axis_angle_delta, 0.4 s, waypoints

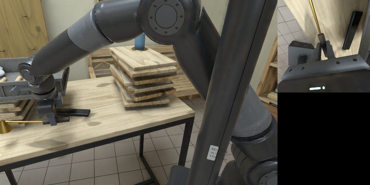R 73 656 946, 20 14 -97, 81 54 25, 19. Camera -355 208 1351, 85 25 -46, 30 -95 3

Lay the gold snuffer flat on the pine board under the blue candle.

position: 4.7 -8.1 10.8; gripper: 0.0
